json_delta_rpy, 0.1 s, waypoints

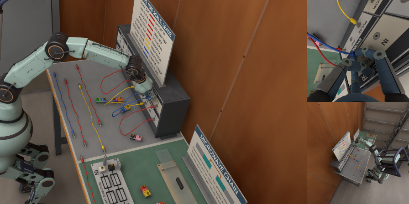R 623 -221 201, 45 3 -89, 89 5 45, 19, tips 0 28 103, 11 -6 140, -10 -6 140. Base. Camera -18 -1400 1418, 36 64 -68, 92 -36 16

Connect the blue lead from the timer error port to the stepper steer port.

{"arm": {"position": {"x": 5.6, "y": 0.1, "z": -1.6}, "rotation": {"roll": 0.0, "pitch": -0.3, "yaw": -0.1}, "grip": 0.03, "index": {"index_x": -19.2, "index_y": 4.5, "index_z": -8.5}, "middle": {"middle_x": 19.1, "middle_y": 6.4, "middle_z": -7.9}}, "base": {"forward": 0.3, "left": 0.0, "turn_left": 0.0}}
